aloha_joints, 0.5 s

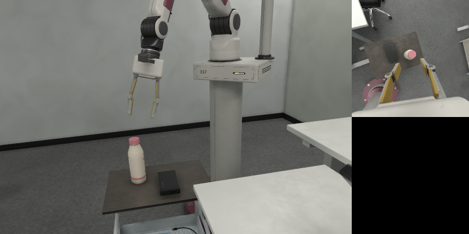R joints 4 43 109 -2 8 138, 598 -45 777, 34 -3 -94, 59 -77 24, 64. Camera 1177 507 1016, -77 -55 -32, -56 82 -6
[0.076, 0.749, 1.910, -0.029, 0.139, 2.406, 0.45]

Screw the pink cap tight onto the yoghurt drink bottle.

[0.076, 0.744, 1.916, -0.033, 0.136, 2.410, 0.45]
